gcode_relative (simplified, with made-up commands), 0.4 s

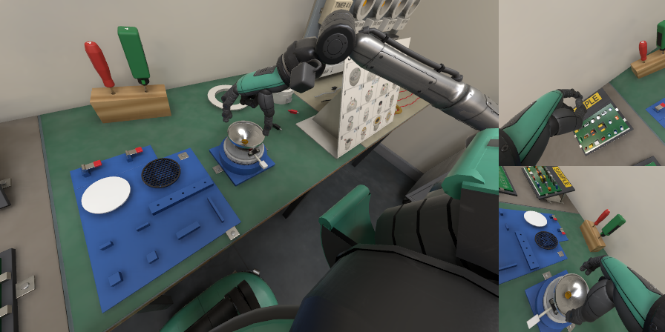R 420 -273 915, 0 0 -100, 85 52 0, 82, tips 15 -2 124, 24 96 125, 6 95 125, -10 40 66, -21 39 59. L 540 265 1102, 0 0 -100, -100 0 0, 0, tips 33 -78 95, 28 -109 121, 5 -40 64, -10 -38 59, -22 -37 55. Base. Head -37 41. Camera 172 -51 1181, 42 -45 -79, -58 -80 15

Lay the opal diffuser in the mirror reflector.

T1 G91 G1 X13.0 Y75.8 Z-10.8 A-0.3 B0.2 C14.0 S96.0
T1 M100 (thumb) 0.0 -5.2 -1.5
T1 M100 (index) 0.1 6.7 -1.3
T1 M100 (middle) 0.0 6.1 0.0
